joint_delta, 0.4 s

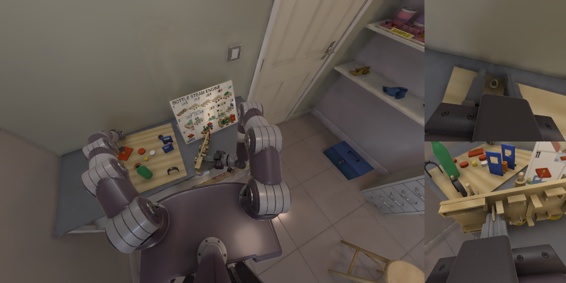R joints 8 65 30 112 -63 -76 -26, 360 -38 65, 40 81 -42, 89 -45 0, 4. L joints 31 83 15 33 38 15 -49, 651 502 27, 58 17 -80, 28 -96 0, 37. Torso joints 796. Base. Camera 11 -12 836, 51 -10 -85, -19 -98 0

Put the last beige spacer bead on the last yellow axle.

R501500500500500498498496 L501497508495510499491463 B500500500
